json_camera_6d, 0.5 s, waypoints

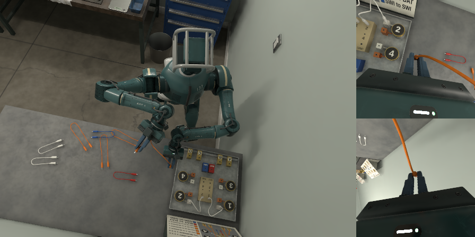R -175 131 970, -60 78 17, 76 62 -18, 11. L -43 270 1238, -18 86 47, -98 -18 -5, 11. Base. Camera 2203, 12 -41 -91
{"right": {"position": [-0.175, 0.131, 0.970], "rotation": [0.247, -0.022, 0.969, 0.760, 0.625, -0.180], "gripper": 0.011}, "left": {"position": [-0.043, 0.270, 1.238], "rotation": [-0.038, 0.475, -0.879, -0.983, -0.175, -0.052], "gripper": 0.011}, "base": [0.000, 0.000, 0.000]}

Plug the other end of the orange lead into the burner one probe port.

{"right": {"position": [-0.182, 0.137, 1.034], "rotation": [0.683, -0.073, 0.727, 0.433, 0.842, -0.322], "gripper": 0.000}, "left": {"position": [0.031, 0.290, 1.212], "rotation": [0.015, 0.496, -0.868, -0.990, -0.114, -0.082], "gripper": 0.000}, "base": [0.000, 0.000, 0.000]}
